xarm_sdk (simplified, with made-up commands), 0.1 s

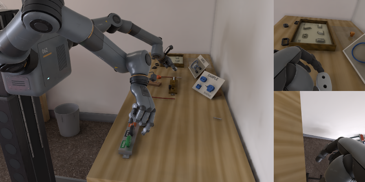R 520 -199 153, -36 -23 -90, 68 -72 -9, 35, tips 17 11 124, 27 81 125, 6 44 75, -13 40 67. L 569 754 46, 63 13 -76, 30 -95 8, 25, tips 16 -17 123, 26 -73 125, 6 -44 64, -13 -42 57. Base. Camera 682 -889 592, -21 89 -40, 98 22 -2
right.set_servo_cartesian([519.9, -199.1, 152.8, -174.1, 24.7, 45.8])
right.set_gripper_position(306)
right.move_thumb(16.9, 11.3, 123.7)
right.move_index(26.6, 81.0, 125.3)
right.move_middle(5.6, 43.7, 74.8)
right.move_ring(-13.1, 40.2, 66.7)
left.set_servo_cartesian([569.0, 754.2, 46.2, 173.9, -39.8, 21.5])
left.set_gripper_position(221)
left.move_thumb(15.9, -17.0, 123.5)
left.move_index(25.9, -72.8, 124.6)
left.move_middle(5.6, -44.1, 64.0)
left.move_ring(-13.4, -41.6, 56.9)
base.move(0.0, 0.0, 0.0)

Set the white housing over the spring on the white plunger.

right.set_servo_cartesian([520.0, -198.7, 152.7, -174.1, 24.6, 45.8])
right.set_gripper_position(308)
right.move_thumb(17.0, 11.1, 123.7)
right.move_index(26.4, 81.2, 125.3)
right.move_middle(5.6, 43.7, 74.1)
right.move_ring(-13.3, 40.1, 66.3)
left.set_servo_cartesian([563.7, 723.5, 66.3, 175.5, -35.9, 29.1])
left.set_gripper_position(92)
left.move_thumb(17.8, -31.4, 121.5)
left.move_index(24.9, -59.8, 121.7)
left.move_middle(5.6, -44.6, 63.4)
left.move_ring(-13.4, -42.1, 56.4)
